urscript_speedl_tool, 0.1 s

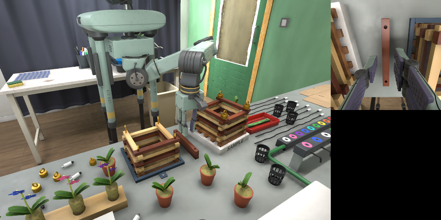R 79 376 574, 0 100 0, -89 0 -45, 28. Base. Camera 471, -1 46 89, 100 1 0

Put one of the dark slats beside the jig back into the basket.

speedl(in_tool([0.000, -0.002, 0.022, 0.00, 0.00, 0.00]), a=5)
rq_move(195)
set_base([0.000, 0.000, 0.00])
